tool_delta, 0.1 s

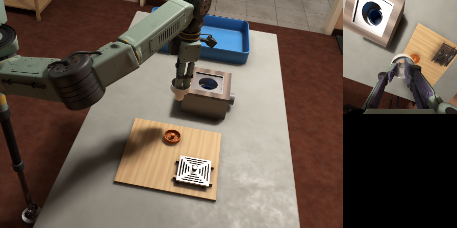R 97 659 879, -1 100 0, 28 0 -96, 25. Base. Camera 834, 7 67 74, 99 -10 0

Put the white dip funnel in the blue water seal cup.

R542471500500501491501 B500500500
